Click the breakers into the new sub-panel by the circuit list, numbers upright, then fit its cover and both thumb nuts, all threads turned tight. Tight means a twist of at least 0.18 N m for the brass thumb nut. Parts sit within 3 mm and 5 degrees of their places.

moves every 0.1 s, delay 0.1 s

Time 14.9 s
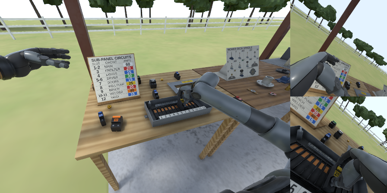C537 R561607379500600502474498596034t517519623i526569624m506570624r487542556e616575280 L428532347585527546546504411096t517513622i529394624m506393625r482393621e379578238

R501517500
R501514500t503533490i499482495r500501500
R502509501
R501505500
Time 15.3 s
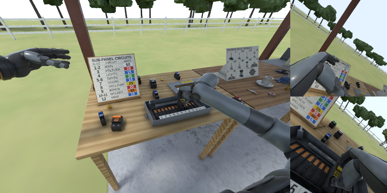C537 R561608379500600502474498596033t516519623i526569624m506570623r487542556e617575280 L428532347585527546546504411096t517513622i529394624m506393625r482393621e379578239

R500501500
R500498500
R500497500
R500497500
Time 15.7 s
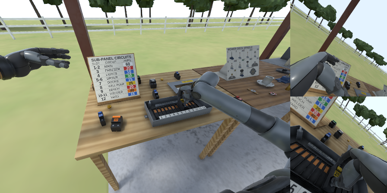C538 R561607378500600500474500597034t516519623i526570625m506570624r486543556e616574279 L428532347585527545546504411096t517513622i529394624m506393625r482393621e378577238

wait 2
R500498500500500500500t502517497i499491498m500493498
R500497499t500501500i500499500m500499500
R500490499t500499500i500501500m500501500
R499479499t500499500i500502500m500501500
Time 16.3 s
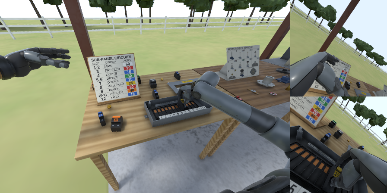C538 R561606378500600500474500597037t516517624i526571625m506571624r486543556e616574279 L428532347585527545546504411096t517513622i529394624m506393625r482393621e378577237

R497469501t500499500i500502500m500502500
R493467504t500495500i501507500m500507500r500499504
R482475512t500491500i501512500m500512500r500499505
R472487521t501487500i501516500m500516500r500499505
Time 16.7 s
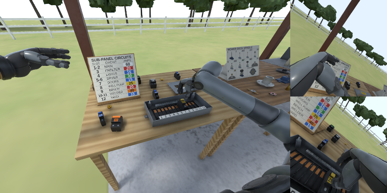C537 R557593381500600500474500597047t516514624i526577625m506578624r487542560e614569286 L428532347585527545546504411096t517513622i529394624m506393625r482393621e378577238

R463495528r500499505
R457499530t500494500r500499505
R455502531m500502500r500499504
R455506531500499501500
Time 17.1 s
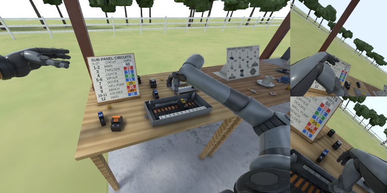C538 R543592391500600500474500597069t517504624i527589625m506589624r487541565e605571298 L428532347585527546546504411096t517513622i529394624m506393625r482393621e378577238

R456510530
R460513528t500501500
R469513522501500500500
R479511515
